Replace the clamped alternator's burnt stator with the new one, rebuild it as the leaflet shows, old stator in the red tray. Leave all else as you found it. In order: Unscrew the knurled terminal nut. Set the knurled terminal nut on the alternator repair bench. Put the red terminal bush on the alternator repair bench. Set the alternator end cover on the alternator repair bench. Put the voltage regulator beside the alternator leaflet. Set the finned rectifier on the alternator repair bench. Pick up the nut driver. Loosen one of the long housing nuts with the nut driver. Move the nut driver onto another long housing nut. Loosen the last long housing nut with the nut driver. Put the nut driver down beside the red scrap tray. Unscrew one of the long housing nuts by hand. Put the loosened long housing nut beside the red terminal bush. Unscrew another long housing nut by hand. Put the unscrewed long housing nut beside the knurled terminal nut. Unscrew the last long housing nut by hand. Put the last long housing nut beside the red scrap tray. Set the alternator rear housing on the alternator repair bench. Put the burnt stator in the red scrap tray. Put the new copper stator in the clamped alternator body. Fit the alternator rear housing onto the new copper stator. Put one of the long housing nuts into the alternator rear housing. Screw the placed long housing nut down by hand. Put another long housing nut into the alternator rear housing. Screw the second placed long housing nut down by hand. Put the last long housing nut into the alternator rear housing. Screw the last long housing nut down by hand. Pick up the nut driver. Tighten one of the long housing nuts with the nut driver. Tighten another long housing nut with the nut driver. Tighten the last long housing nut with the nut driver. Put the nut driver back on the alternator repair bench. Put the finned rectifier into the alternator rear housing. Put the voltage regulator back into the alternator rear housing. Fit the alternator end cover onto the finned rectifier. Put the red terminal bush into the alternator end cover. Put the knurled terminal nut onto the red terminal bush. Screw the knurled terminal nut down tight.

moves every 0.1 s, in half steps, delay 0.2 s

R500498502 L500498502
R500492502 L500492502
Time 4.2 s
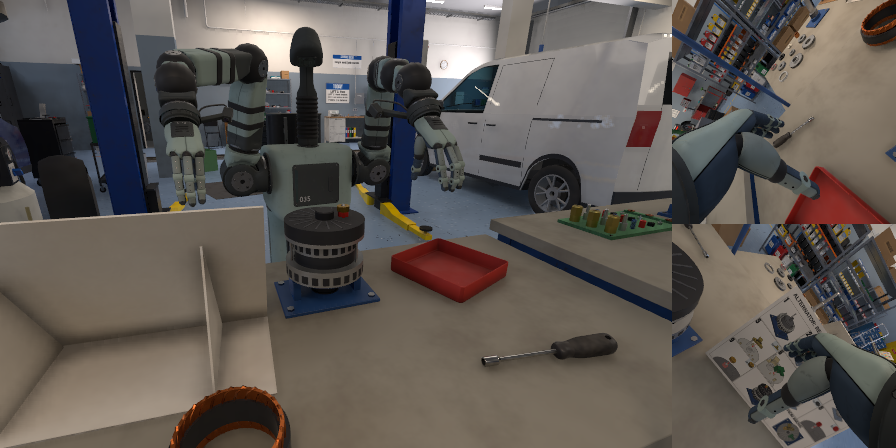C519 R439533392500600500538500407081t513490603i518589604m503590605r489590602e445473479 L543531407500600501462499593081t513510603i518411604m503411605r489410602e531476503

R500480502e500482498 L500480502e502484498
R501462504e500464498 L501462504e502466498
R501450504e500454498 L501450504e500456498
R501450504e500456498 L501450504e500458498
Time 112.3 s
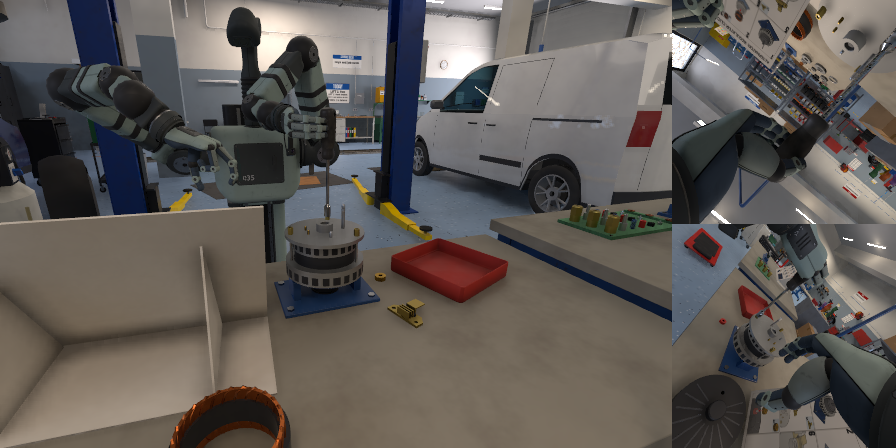C519 R439534415521598498597479489057t513505605i520575606m505574606r492534555e348489459 L493510431594505468533495594026t514482605i518443605m504443605r490444602e475463513

L498472502
L501466504
L501472504
L501482504
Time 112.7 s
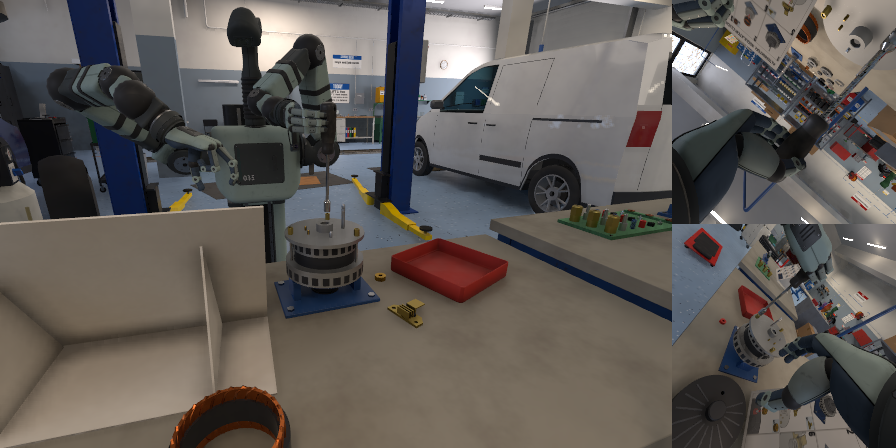C519 R439534415521598498597479489057t513505605i520575606m505574606r492534555e348489459 L493507431593505463537495593026t513482605i518443605m504443605r490444602e479461517

hold
hold
hold
hold
L503500504
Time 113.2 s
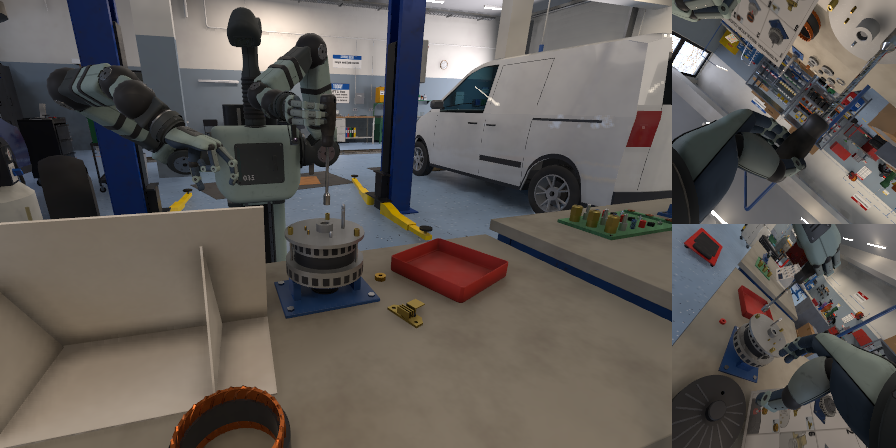C519 R439534415521598498597479489057t513505605i520575606m505574606r492534555e348489459 L493504431593505463537495593026t513482605i518443605m504443605r490444602e481460519

hold
L503500504
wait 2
L523496493
L545492483498502500500
L570492471496506503500
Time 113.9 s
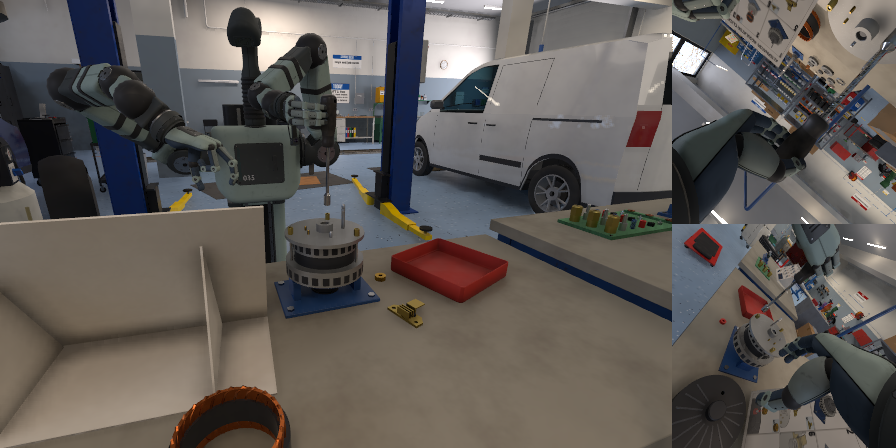C519 R439534415521598498597479489057t513505605i520575606m505574606r492534555e348489459 L493504431593505463537495593026t513482605i518443605m504443605r490444602e481461519

L581494465497512505500e604510491
L573498469493522506500e638520498
L559504478489530508500e658538513
L546508486487534509500e663556526
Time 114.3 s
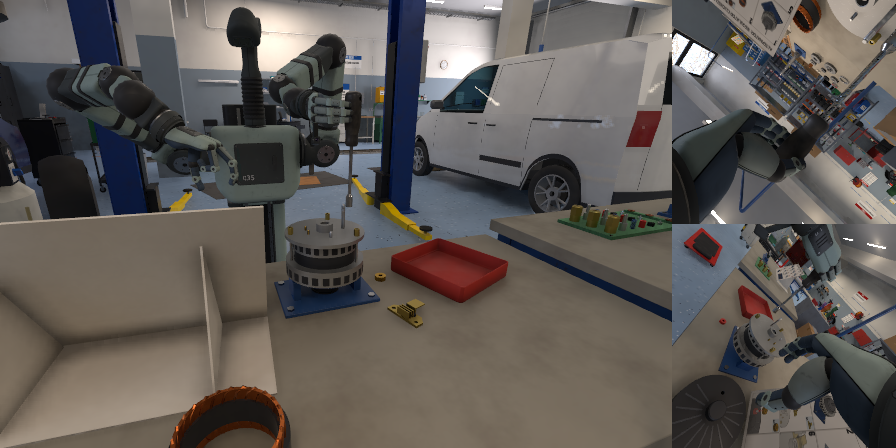C519 R439534415521598498597479489057t513505605i520575606m505574606r492534555e348489459 L506503425591506459541497591026t513482605i518443605m504443605r490443602e494461517

L537508492487534509500e653570538
L533508493486534511500
L529510494486534511500
L525510495488536511500
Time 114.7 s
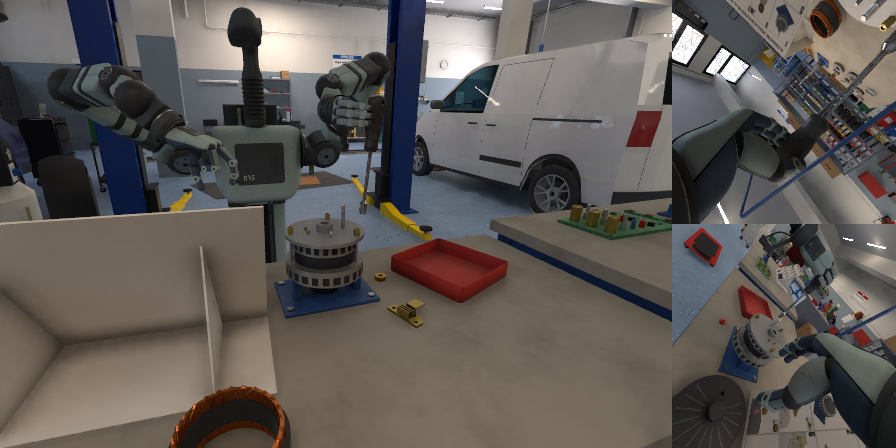C519 R439534415521598498597479489057t513505605i520575606m505574606r492534555e348489459 L516505420579508439560507579026t513482605i518443605m504443605r490443602e527471522

L524508495488536511500
L523506493486536511500
L523506493486536509500
L523508493487536509500
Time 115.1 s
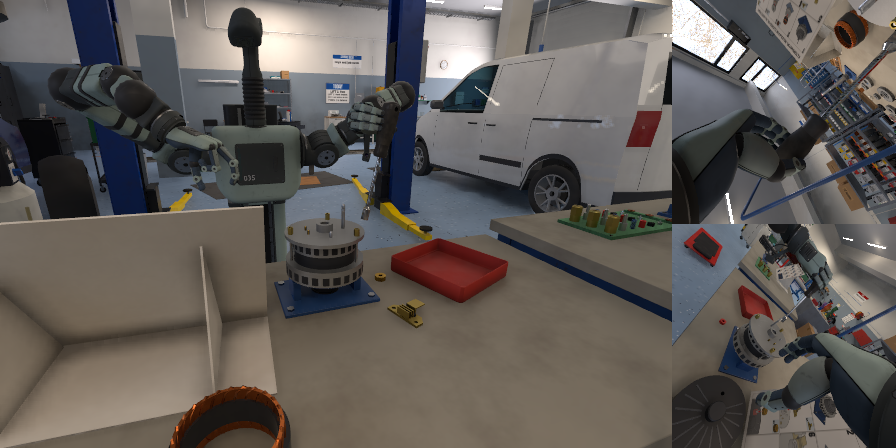C519 R439534415521598498597479489057t513505605i520575606m505574606r492534555e348489459 L522508417559508420578521560026t513482605i518443605m504443605r490443602e548490531

L523510493488536511500
L523510493488534511500
L522508496490530510500
L516506497493524507500
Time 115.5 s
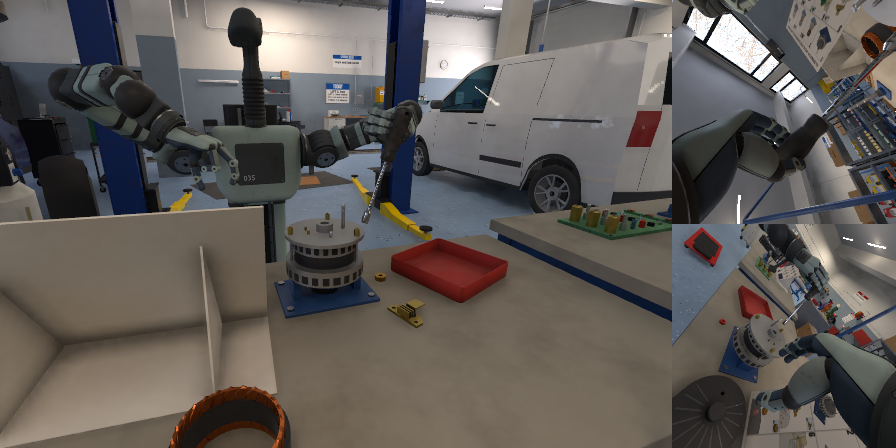C519 R439534415521598498597479489057t513505605i520575606m505574606r492534555e348489459 L527510415537504407588532536026t513482605i518443605m504443605r490443602e555504534

L510504498495516505500
L504500499496508503500
hold
hold
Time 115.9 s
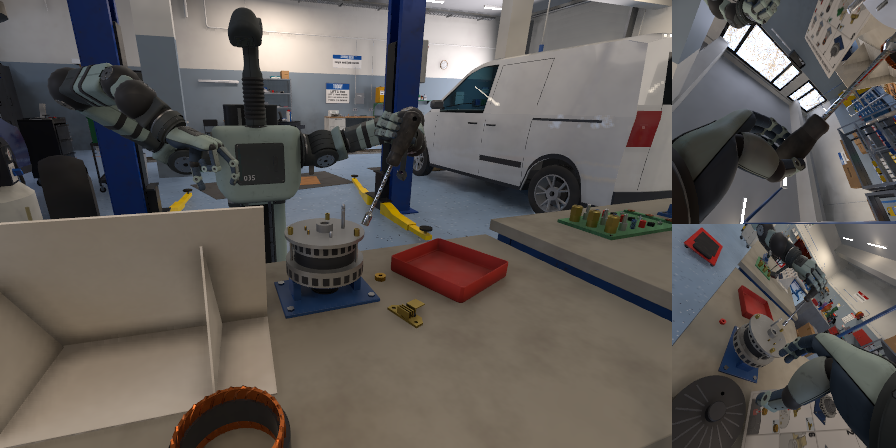C519 R440534415521598498597479489057t513505605i520575606m505574606r492534555e348489459 L530512414522501403590538521026t513482605i518443605m504443605r490443602e557509533

L496498503
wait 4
L496498503
L496498501
L496496501
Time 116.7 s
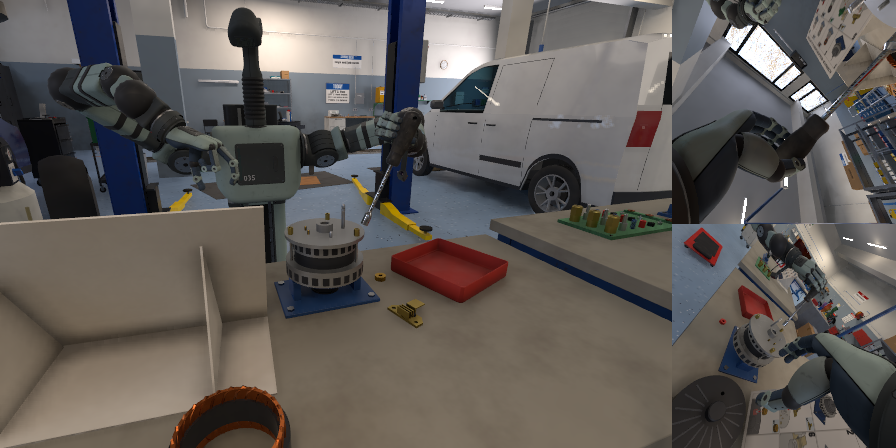C519 R439534415521598498597479489057t513505605i520575606m505574606r492534555e348489459 L529512413522501402590538521026t513482605i518443605m504443605r490443602e557509533

hold
hold
hold
L496502503498500502500t502467486r500506498
L495506503497500505500
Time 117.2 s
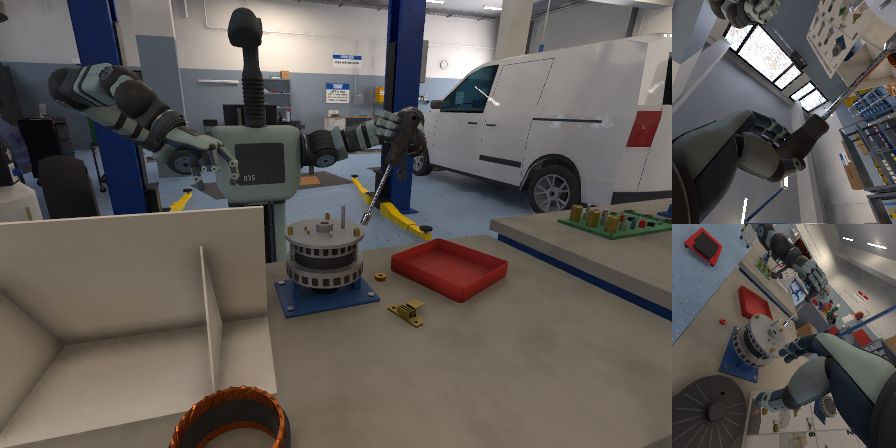C519 R439534415521598498597479489057t513505605i520575606m505574606r492534555e348489459 L529512413522501402590538521026t513482605i518443605m504443605r490443602e557509532

L496506503
hold
L498498502498498500500
hold
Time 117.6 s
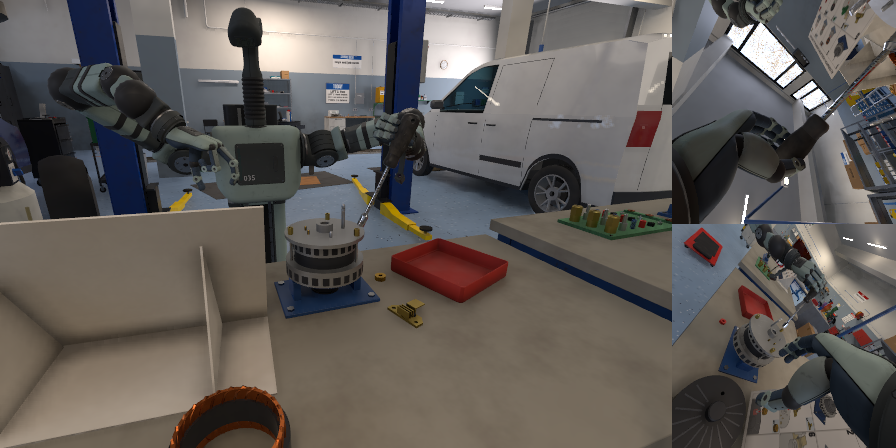C519 R439534415521598498597479489057t513505605i520575606m505574606r492534555e348489459 L529513413522500402589540520026t513482604i518443605m504443605r490443602e557510532

hold
L496502501
L496506499500500498500
L494508499
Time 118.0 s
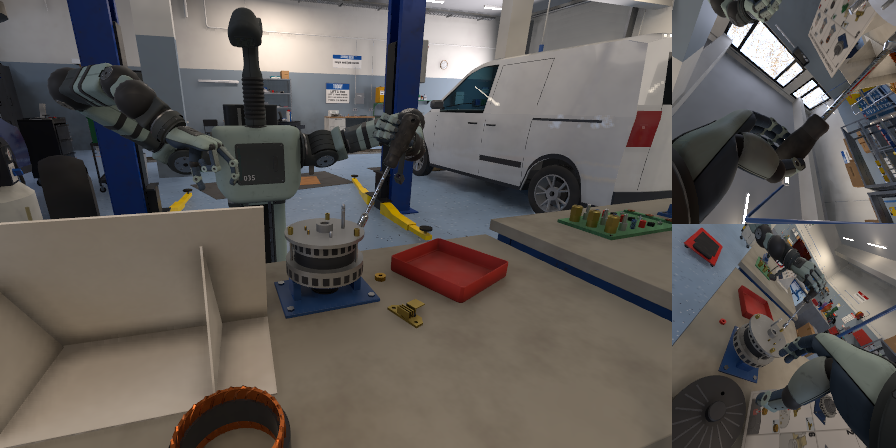C519 R439534415521598498597479489057t513505605i520575606m505574606r492534555e348489459 L529513413523500403589541521026t513482604i518443605m504443605r490443602e557510532

L494504501500498500500
L492500500505486503500
L492498500509480504500
L492498500498510498500
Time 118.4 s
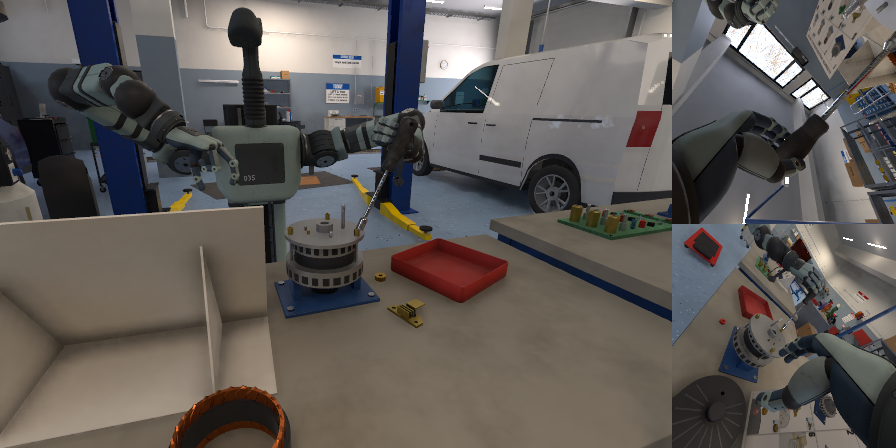C519 R439534415521598498597479489057t513505605i520575606m505574606r492534555e348489459 L528514413524500403589540522026t513482604i518443605m504443605r490443602e557510531

L494500501484538493500
L496500499496510499500t504467487
L489498498511472506500
L486496501502492502500
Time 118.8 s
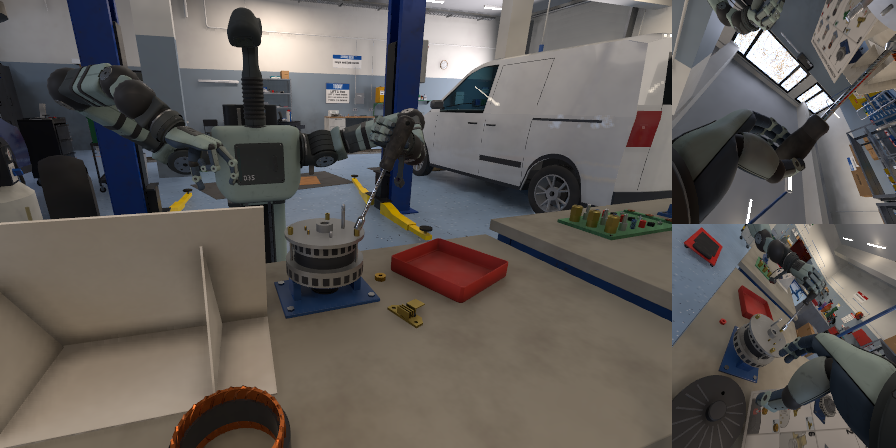C519 R439534415521598498597479489057t513505605i520575606m505574606r492534555e348489459 L527514412516497401591540513026t512482604i517443605m504443605r490443602e557510529

L491498504489528494500
L498502500498506498500
L495500497513468505500
L490500502509478504500
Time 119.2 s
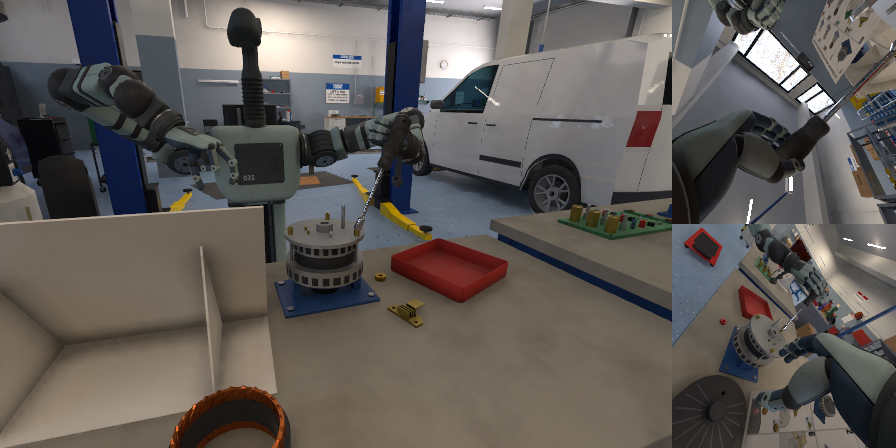C519 R439534416521598498597479489057t513505605i520575606m505574606r492534555e348489459 L525513412518497402590540515026t512482604i518444605m504443605r490443602e557509528

L493500506498508498500
L501502504493516497500
hold
hold
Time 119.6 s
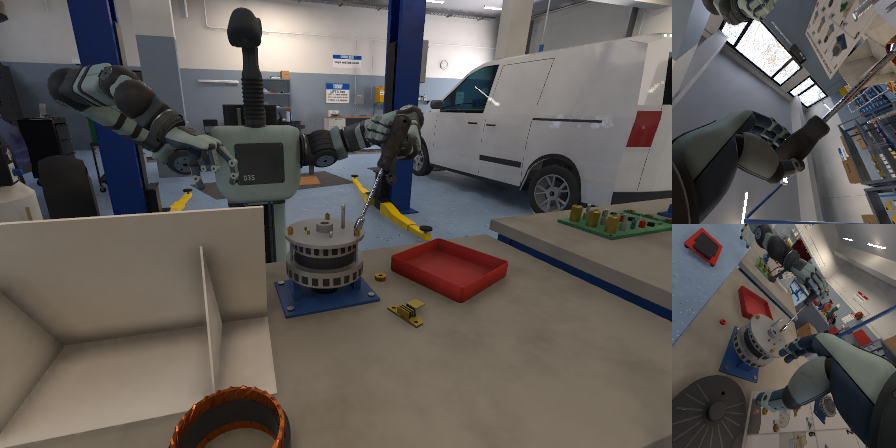C519 R439534416521598498597479489057t513505605i520575606m505574606r492534555e348489459 L525513412524500403589540522026t511482604i518444605m504443605r490443602e556507529

hold
L481496498500512488500
L465490491501518475500t506466487i499518494
L454488483513490475500
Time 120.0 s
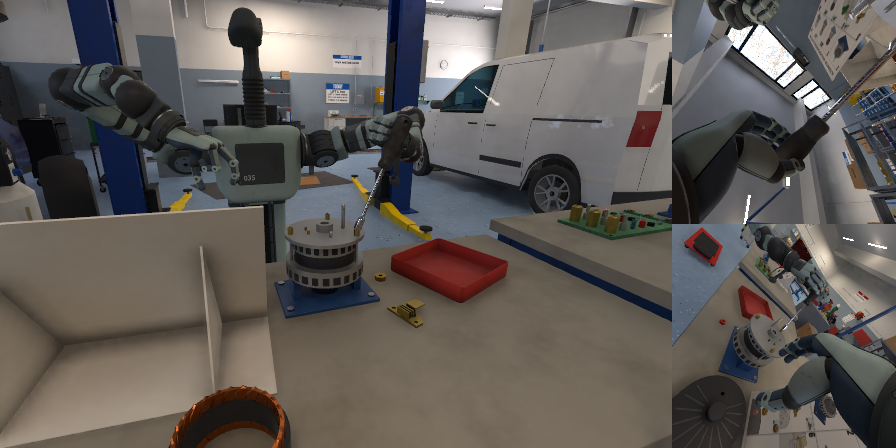C519 R439534416521598498597479489057t513505605i520575606m505574606r492534555e348489459 L525513412521499402590540519026t512482604i518444605m504443605r490443602e556508529

L449492482520464478500
L455496491511492475500
L464500495503530473500
L471504490507508476500
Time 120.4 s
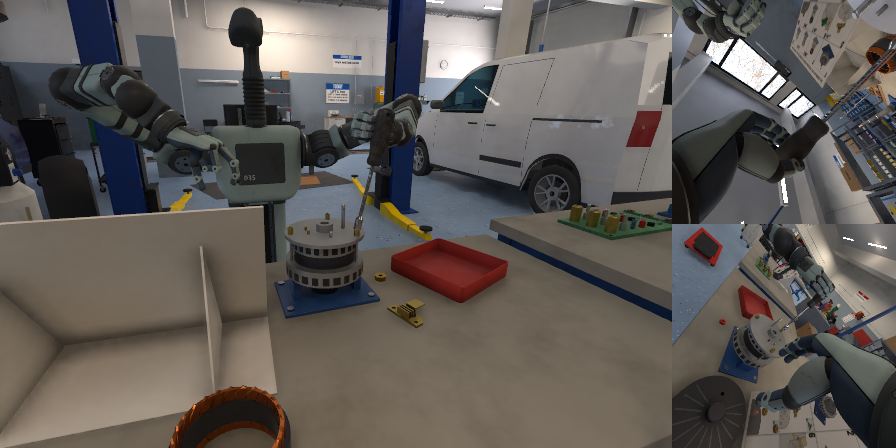C519 R439534416521598498597479489057t513505605i520575606m505574606r492534555e348489459 L516511409528502404594521528026t511482604i517444605m504443606r490442602e552499526

L467506486512468481500e463446481
L468506492510488482500e477468486
L479508498507526482500
L498510500504520491500
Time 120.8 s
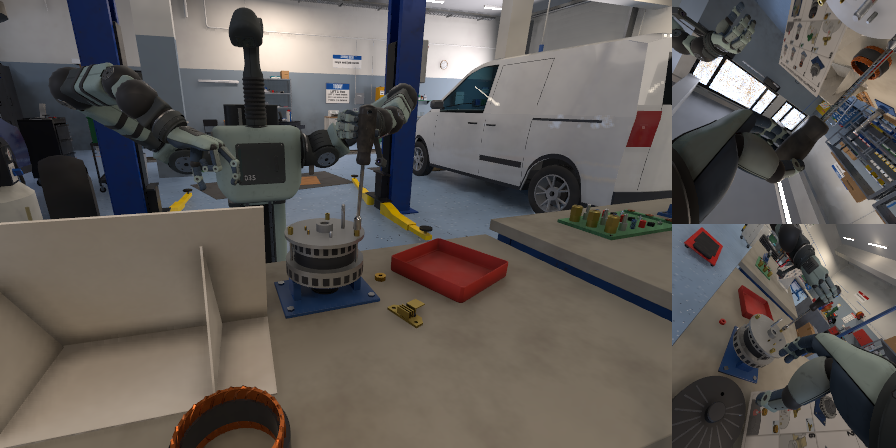C519 R440534416521598498597479489057t513505605i520575606m505574606r492534555e348489459 L510510407529503404596504529026t511482604i516444605m504443605r490443602e548492524

L506510501502492498500t508466487
L500510502502474500500
L496510501502468500500
L494510499502466500500
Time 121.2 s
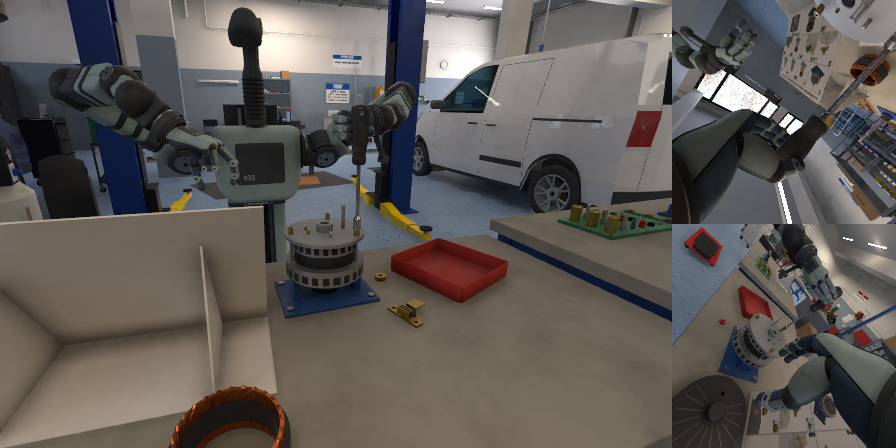C519 R440534416521598498597479489057t513505605i520575606m505574606r492534555e348489459 L508510406523502403597498523026t512482604i516443605m504443605r490443602e547491523

L496510499502464502500
L496502499500464502500
L494494501500464500500
L493494504498466500500e451464469
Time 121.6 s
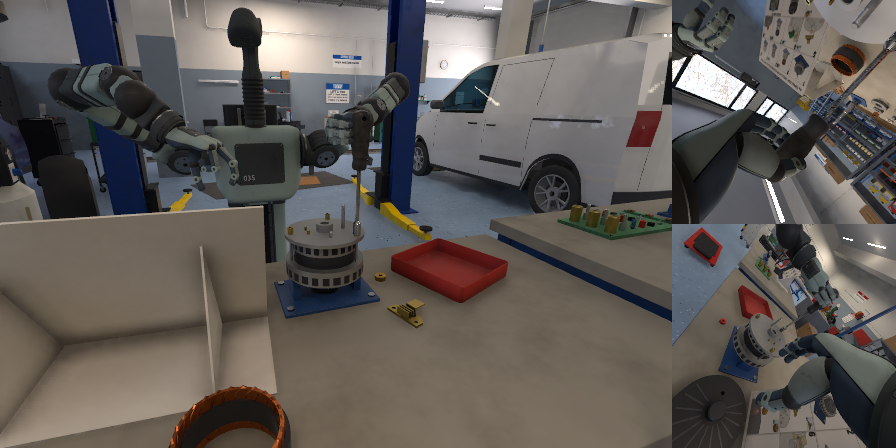C519 R439535415521598498597479489057t513505605i520575606m505574606r492534555e348489459 L509512406546504411589498545026t514482604i517443605m504443605r490443602e542485521

L494494501498466500500e446468464
L498496498498464500500
L498494500498466500500
L498494502496478501500
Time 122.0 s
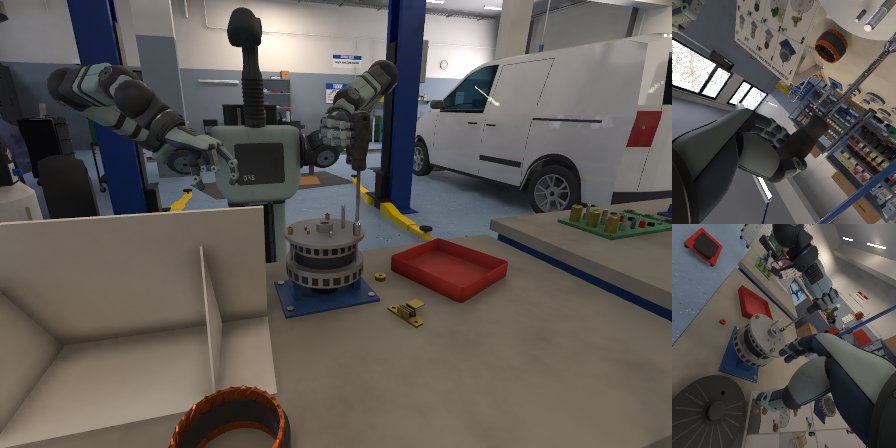C519 R439534415521598498597479489057t513505605i520575606m505574606r492534555e348489459 L508512406565504424576497565027t514483605i517444605m504443605r490444601e532477516

hold
L503494504498496502500
Lt504465486m499509497r500504499
hold
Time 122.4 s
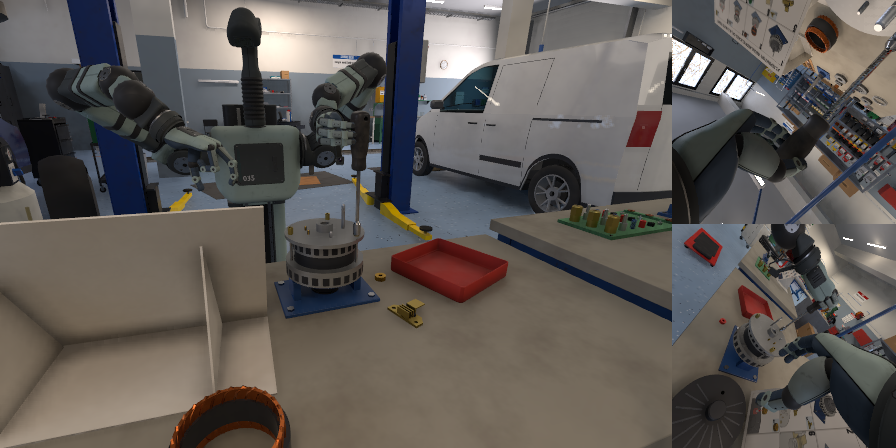C519 R439534415521598498597479489057t513505605i520575606m505574606r492534555e348489459 L508512406574503433567497574026t514482605i517444605m504443605r490444601e522474510

L500494502498496500500
L500492502498486500500
L498490500498474500500
L496490499498468500500
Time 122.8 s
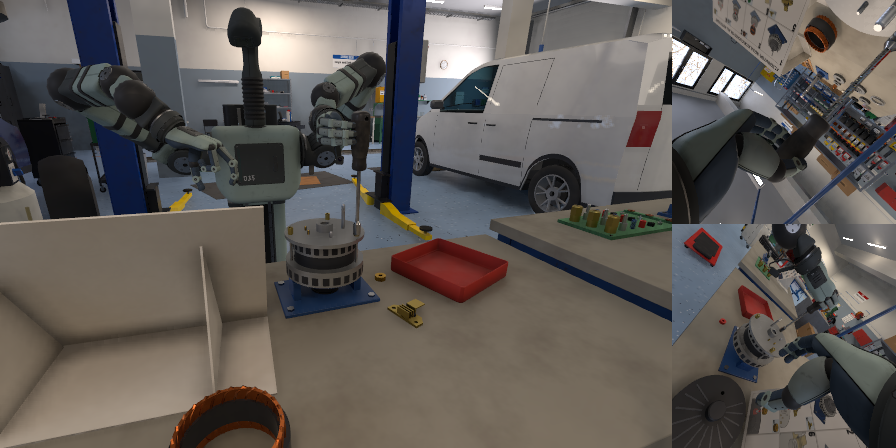C519 R439534415521598498597479489057t513505605i520575606m505574606r492534555e348489459 L508512406574504433567497574026t514482605i517444605m503443605r490444601e522473510

L496490499496468501500t502466486
L498492500496468501500
L500498502498468502500
L500502500500468502500
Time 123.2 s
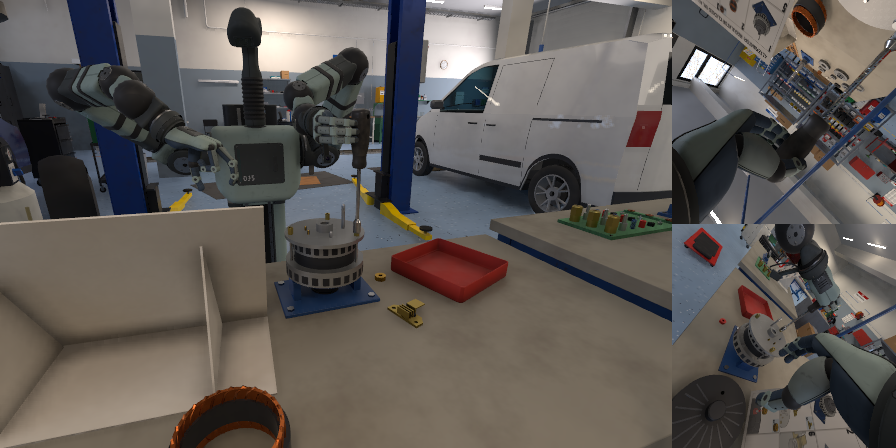C519 R439534415521598498597479489057t513505605i520575606m505574606r492534555e348489459 L508511406587503451549497587026t513482604i517444605m503443605r490444602e509472502

L500502498500470500500e425514464
L500502500500480500500
hold
hold
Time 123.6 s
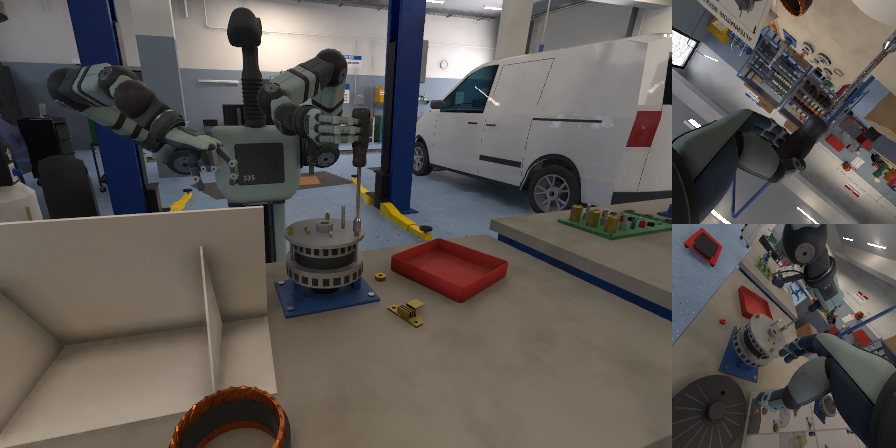C519 R439534415521598498597479489057t513505605i520575606m505574606r492534555e348489459 L508511406596503471529497596026t513482604i517443605m503443605r489443602e494474494

hold
L502502502498508500500
L500504502498514500500e513488516
L501502506500516500500
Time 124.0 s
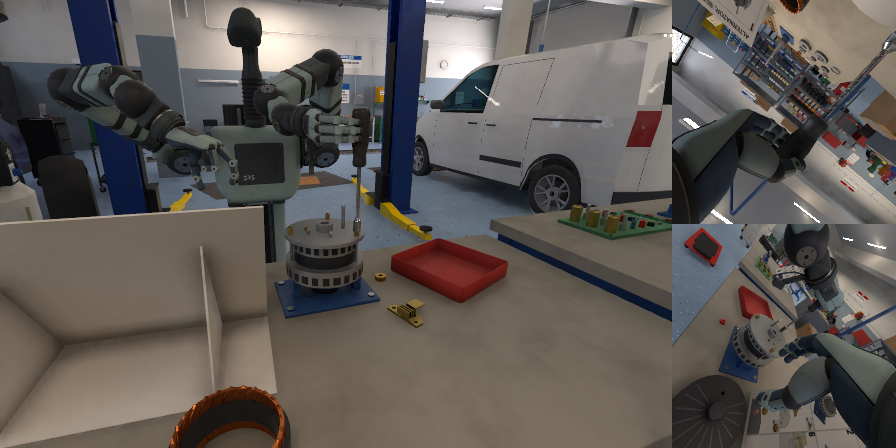C519 R439534415521598498597479489057t513505605i520575606m505574606r492534555e348489459 L508511406596504473527497596026t513482604i517443605m503443605r489443602e492474493

L502498508500516500500
L501486506498510500500
L502472502
L500466502
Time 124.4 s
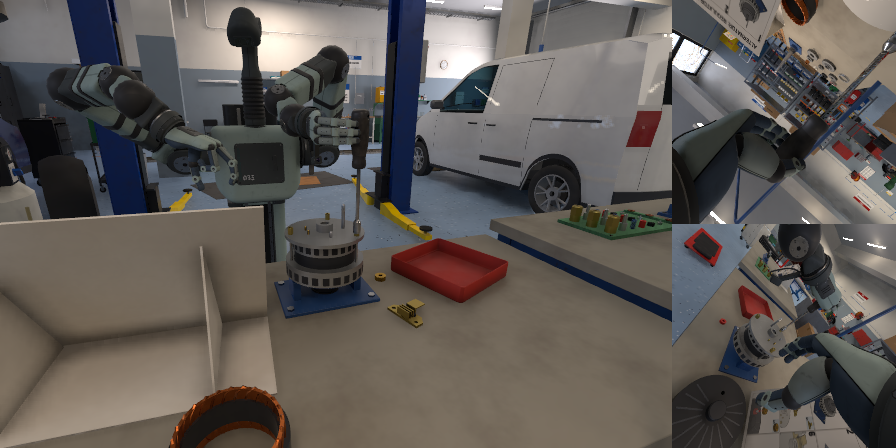C519 R439534415521598498597479489057t513505605i520575606m505574606r492534555e348489459 L508511406593504463538497593026t513482604i517443605m503443605r489443602e496471497

L501470504
L501482504t501467487i501520493m501510496
hold
hold
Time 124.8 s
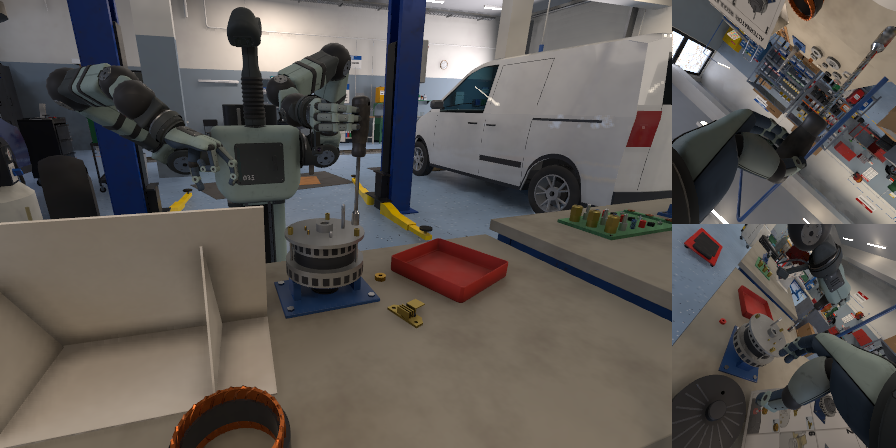C519 R439534415521598498597479489057t513505605i520575606m505574606r492534555e348489459 L508505406592504461539498592026t515481604i516442606m503443605r490444602e497469500

hold
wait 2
L503500505t499467487i498520493
hold
hold
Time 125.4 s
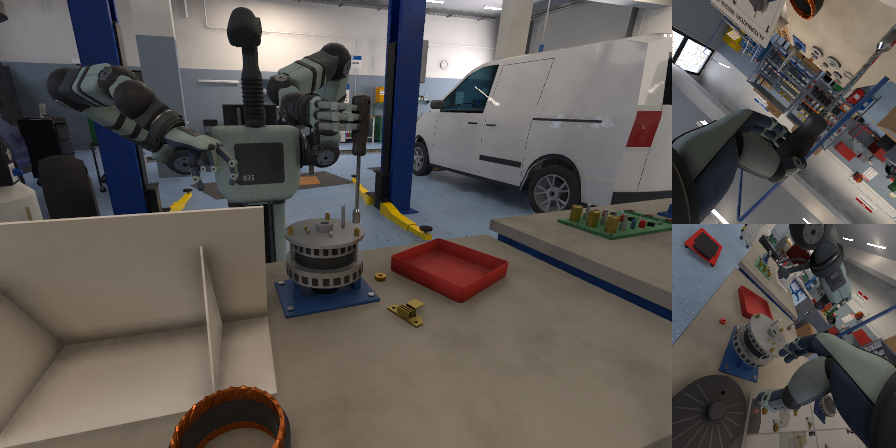C519 R439534415521598498597479489057t513505605i520575606m505574606r492534555e348489459 L508505406592504461539498592026t515481604i519443606m504443605r490444602e497469501

hold
L478494511
L451492520
L422490530502504500500
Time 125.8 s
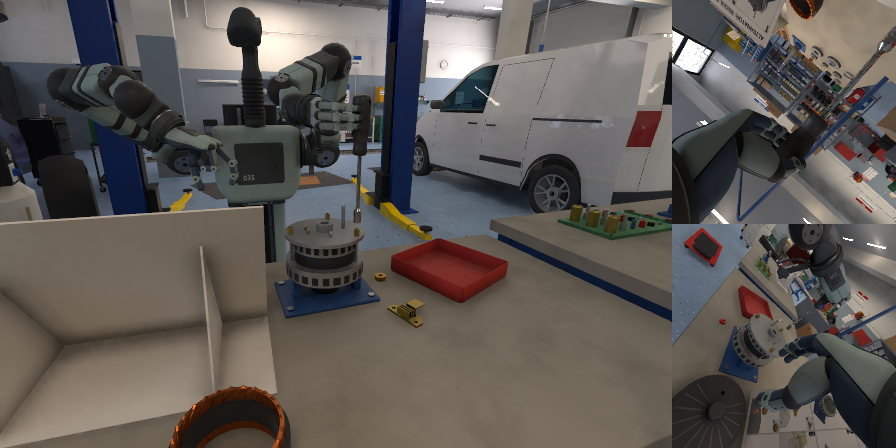C519 R439534415521598498597479489057t513505605i520575606m505574606r492534555e348489459 L508505406592504461539498592026t514481604i518443606m504443605r490444602e497469501

L409490535502510500500
L419492535504522499500e488488523
L441498529508532498500e529486531
L462502524508538498500e554488532
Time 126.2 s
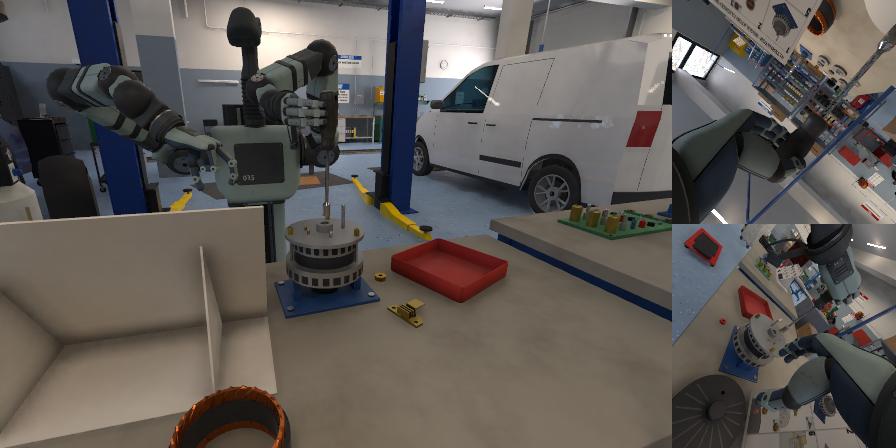C519 R439534415521598498597479489057t513505605i520575606m505574606r492534555e348489459 L491503412590504456544497590026t514481604i518443606m504443605r490444602e489467503

L471504520507538496500e566494531
L475504515509540496500e575500527
L474502513509540496500e581508526
L479502515507540494500
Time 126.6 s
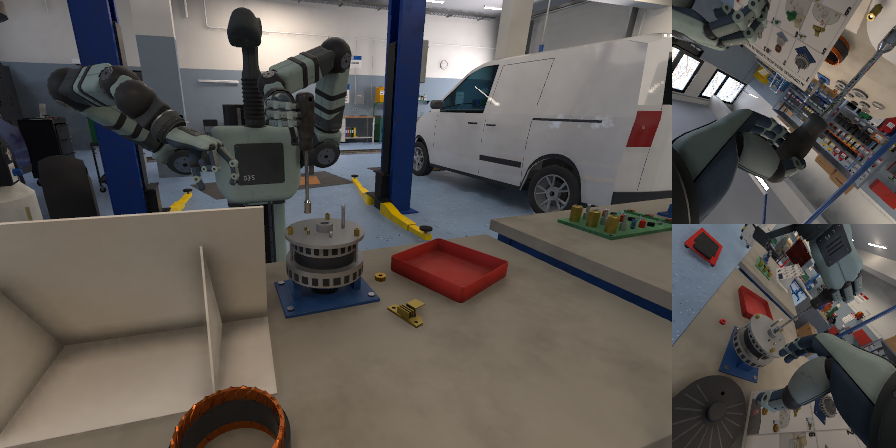C519 R439534415521598498597479489057t513505605i520575606m505574606r492534555e348489459 L482504415575505434566490575026t514481604i518443606m504443605r490444602e497464510

L483506516507540494500
L486506513505540495500
L486504513505540493500
L486504511504538491500
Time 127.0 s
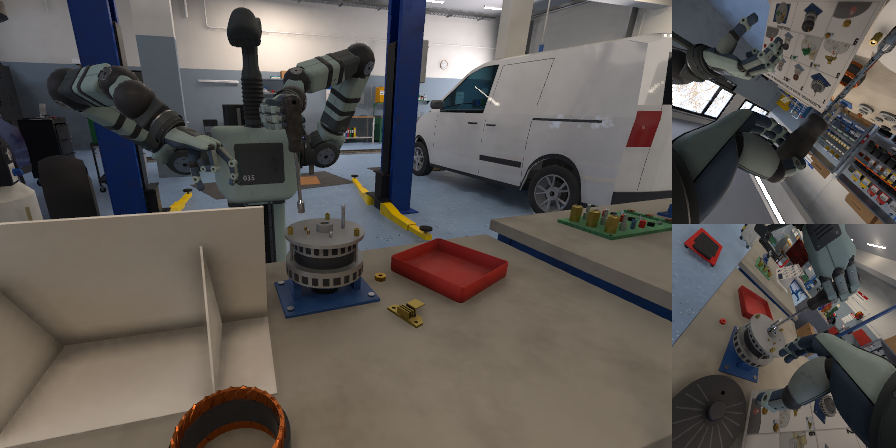C519 R439534415521598498597479489057t513505605i520575606m505574606r492534555e348489459 L477505417553507416584484552026t514481604i518443606m504443605r490444602e514467515

L486504511504540491500
L488504511502540491500
L490504510500540492500t499468487
L489504508500540492500e546544497
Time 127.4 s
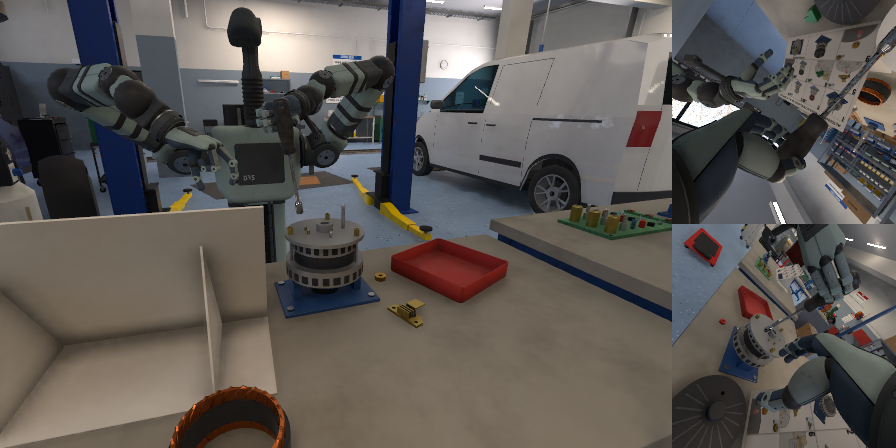C519 R439534415521598498597479489057t513505605i520575606m505574606r492534555e348489459 L473507419528508404594478526026t514481604i518443606m504443605r490444602e529474519

L489504508500540492500
L487506509500538490500
L487506507500538490500
L487506507498540490500
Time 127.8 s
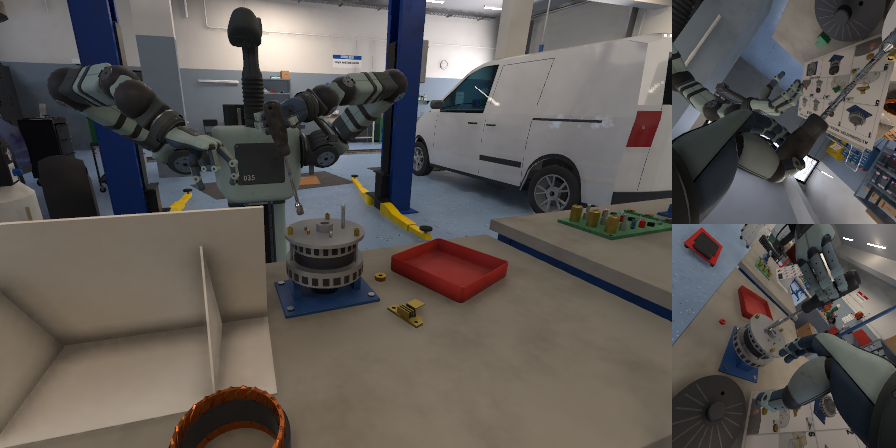C519 R439534415521598498597479489057t513505605i520575606m505574606r492534555e348489459 L470508420500508400596472498026t513481604i518443606m504442605r489443602e539483519

L489506506496540491500
L489506506496538493500
L489506506496538493500
L487506507494540491500
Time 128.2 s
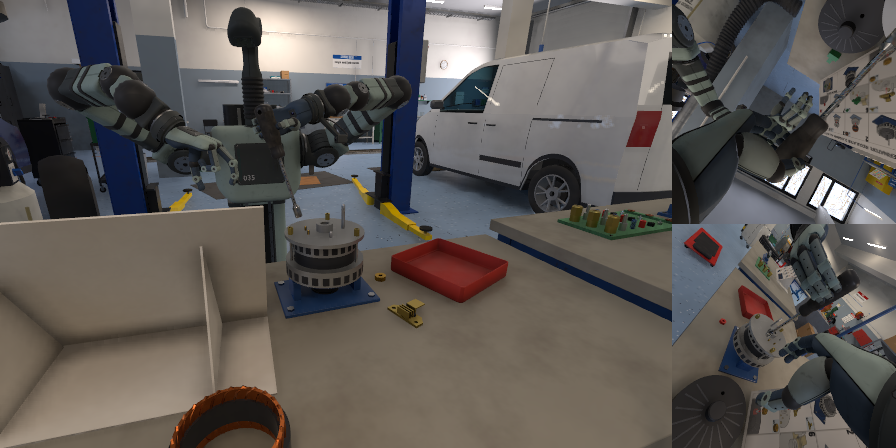C519 R439534415521598498597479489057t513505605i520575606m505574606r492534555e348489459 L467509421476507403591466475026t513481604i518443606m504442605r489443602e542487517

L487506507494540491500
L487506505494538493500
L489506504495534495500
L491504504495526497500e484500473
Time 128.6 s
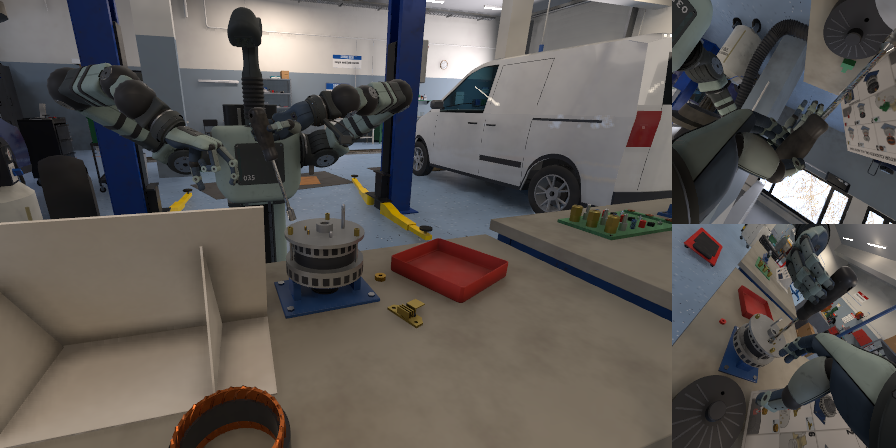C519 R439534415521598498597479489057t513505605i520575606m505574606r492534555e348489459 L463511422450506414578460452026t513481604i518443606m504442605r489443602e542490512

L493502504495518497500e483494479
L496498503498510498500e489496488
L498498502
hold
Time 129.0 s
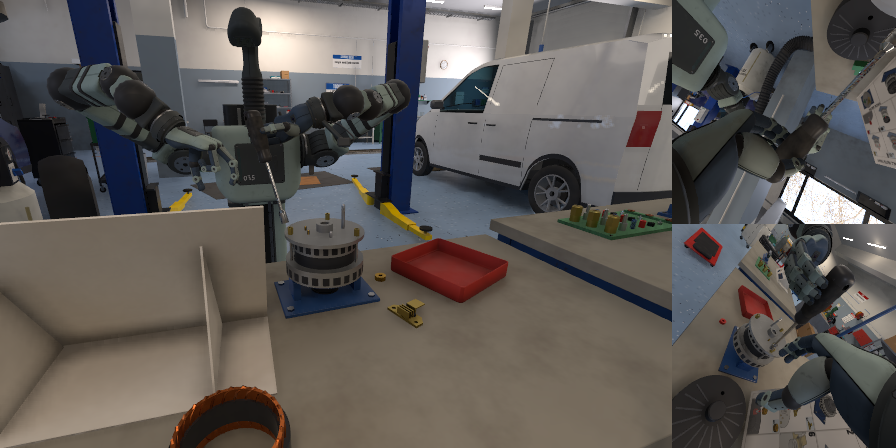C519 R439534415521598498597479489057t513505605i520575606m505574606r492534555e348489459 L460512423433505426565456438026t513481604i517443606m504442605r489443602e539491507

hold
hold
L500504502497500496500
L502506500494500493500e487486498
L502504500
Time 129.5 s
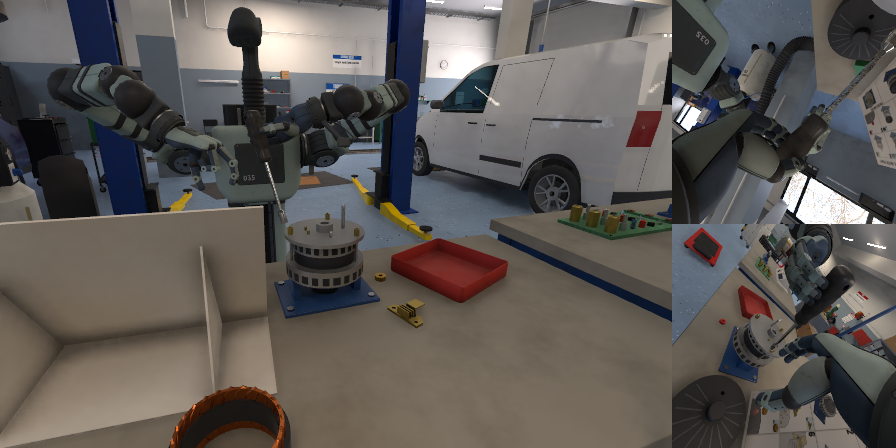C519 R439534415521598498597479489057t513505605i520575606m505574606r492534555e348489459 L460512423432505426565456438026t513481604i517443606m504442605r489443602e539491506

hold
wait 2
L499502504500500498500
L498504502499500496500
L498504502
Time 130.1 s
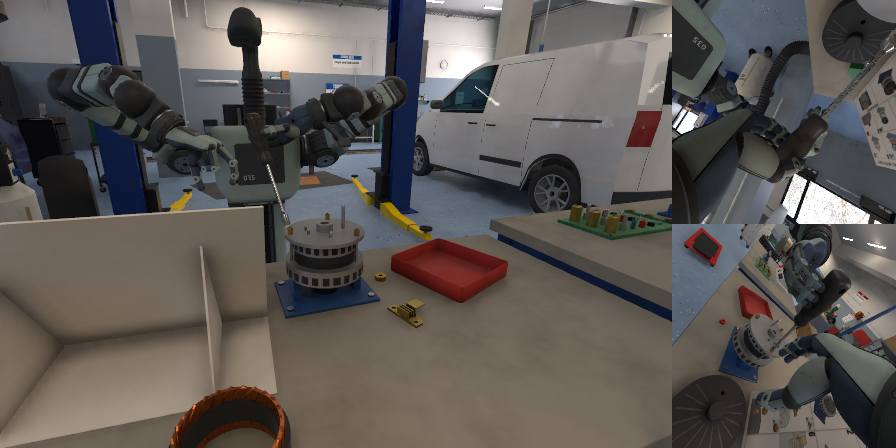C519 R439534415521598498597479489057t513505605i520575606m505574606r492534555e348489459 L461513422433505426563453439026t513481604i517443606m504442605r489443602e537489506

L500504502498496498500e492492500
L500502502495486503500e492482512
L500498502493480506500
L506494499504508497500e484494483
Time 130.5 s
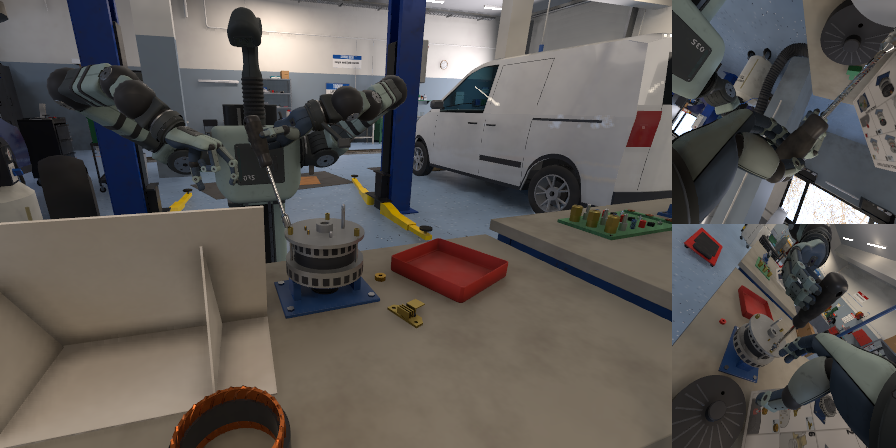C519 R439534415521598498597479489057t513505605i520575606m505574606r492534555e348489459 L461514422433506426563452439026t513481604i517443606m504442605r489443602e537488507

L511494494512536489500e467506448
L509500492503510495500e473488479
L504504497489472508500e492472528
L505498503496492503500
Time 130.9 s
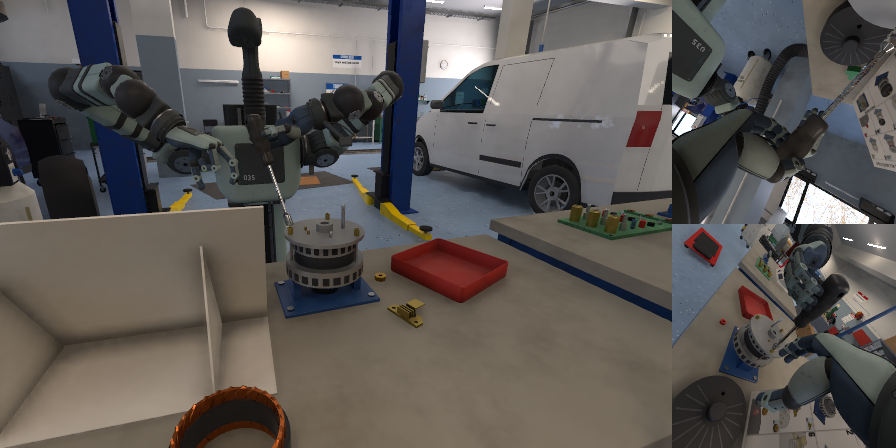C519 R439534416521598498597479489057t513505605i520575606m505574606r492534555e348489459 L461514422433507426563452439026t513481604i517443606m504442605r489443602e533486504

L510496500508528490500
L507500494504508497500
L500504498490468510500
L501502506491478506500
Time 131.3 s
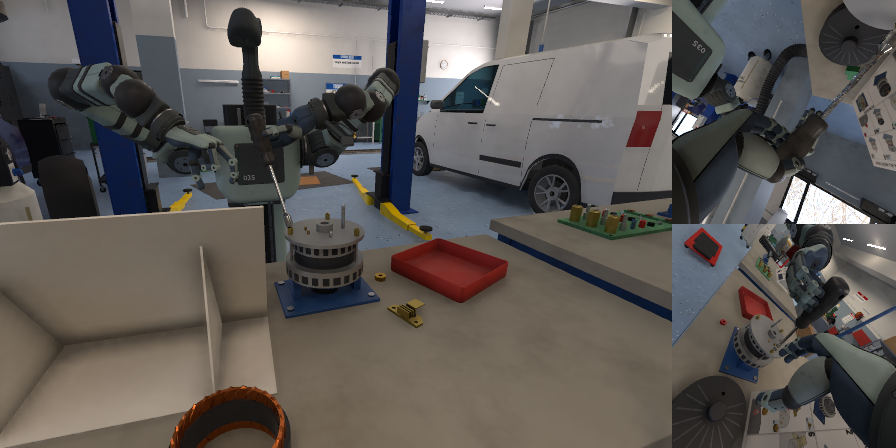C519 R439534416521598497597479489057t513505605i520575606m505574606r492534555e347489459 L462514421430508429559452435026t513481604i517442606m503442605r489443602e531485503

L506500507501508496500
L506498499505516493500
hold
hold
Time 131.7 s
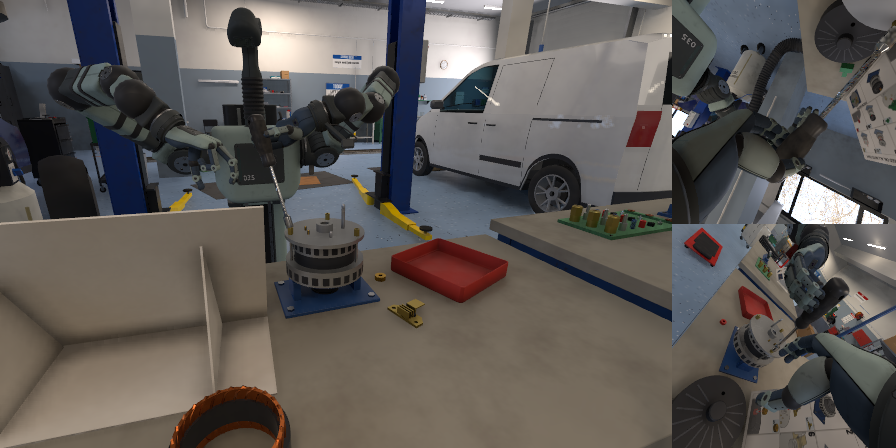C519 R439534416521598498597479489057t513505605i520575606m505574606r492534555e347489459 L463514421435505424565452441026t513481604i517442606m503443605r489444602e532483506

hold
L514494491511512506500
L530488477521518512500
L537490472517490521500
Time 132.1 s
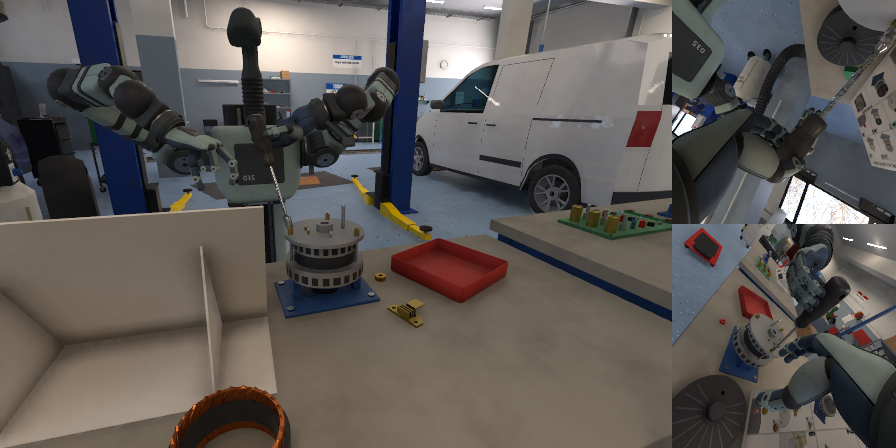C519 R439534415521598498597479489057t513505605i520575606m505574606r492534555e348489459 L463514420433507426562452439026t513481604i517442606m503443605r489444602e531483505

L532494477510462529500
L525498485511484522500t499468488i500521492m501511495
L525498483515526511500
L526502476516532507500
